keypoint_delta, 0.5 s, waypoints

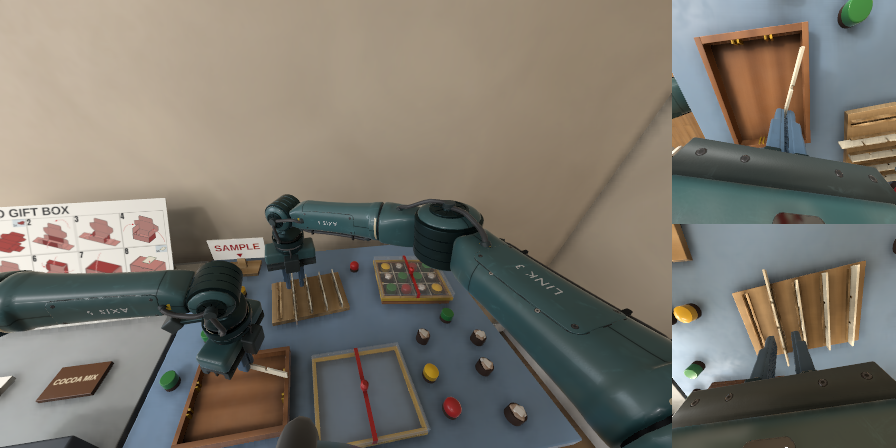R -106 444 399, 0 100 0, 97 0 25, 22. L -172 454 211, -4 100 1, 20 0 98, 2. Base. Camera 521, 0 55 83, 100 0 0

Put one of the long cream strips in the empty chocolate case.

R490514500499500501499500501 L496509450491499494504499502 B500500500
